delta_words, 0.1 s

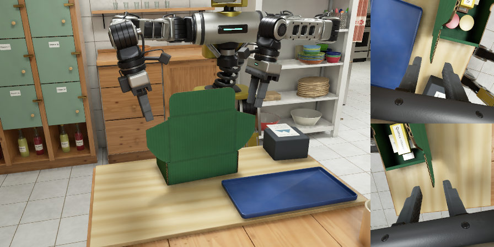R -109 278 811, 20 98 6, 30 0 -95, 35. L 197 280 906, -20 98 -6, -30 0 95, 35. Base. Camera 1302, -1 36 93, 100 3 0

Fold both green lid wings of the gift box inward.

R right 4 down 23 away 2 tipaway 0 L left 5 down 22 near 1 tipaway 0 B500500500
